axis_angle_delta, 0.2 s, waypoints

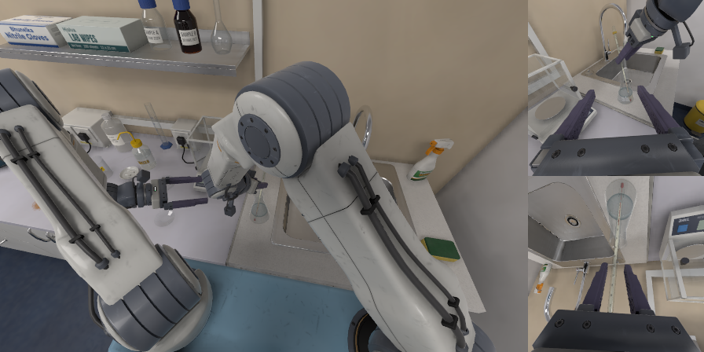R 668 108 198, 64 -24 -73, 35 94 0, 30. L 594 281 213, 50 -81 -31, -85 -53 0, 80. Camera 237 14 731, 65 12 -75, 18 -98 0

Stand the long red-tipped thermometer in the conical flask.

right position: -0.5 0.2 0.6; rotation: 0.11 0.98 -0.19 0.1; gripper: 3.4
left position: 0.0 0.0 0.0; rotation: 0.83 0.36 0.43 0.4
